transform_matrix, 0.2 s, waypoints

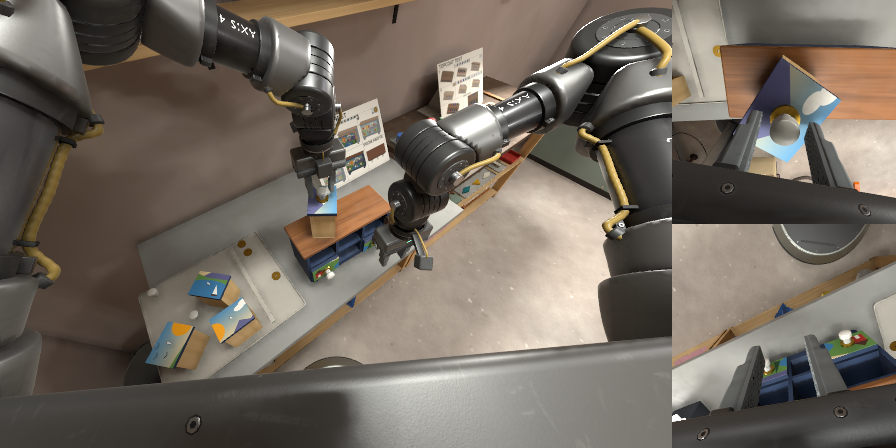R 375 -160 303, 0 0 -100, -34 94 0, 40. L 539 0 376, 0 0 -100, 29 -96 0, 43. Base. Camera 124 -6 795, 59 -5 -81, -8 -100 0
right matrix: -0.942 -0.336 -0.001 0.375 -0.336 0.942 -0.001 -0.160 0.001 0.000 -1.000 0.303; gripper: 0.040
left matrix: 0.956 0.293 0.001 0.539 0.293 -0.956 -0.004 0.000 0.000 0.004 -1.000 0.376; gripper: 0.043
base: 0.000 0.000 0.000

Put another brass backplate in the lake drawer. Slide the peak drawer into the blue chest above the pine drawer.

right matrix: -0.939 -0.344 -0.001 0.376 -0.344 0.939 -0.001 -0.159 0.001 0.000 -1.000 0.310
left matrix: 0.945 0.326 0.001 0.540 0.326 -0.945 -0.004 0.008 0.000 0.004 -1.000 0.399
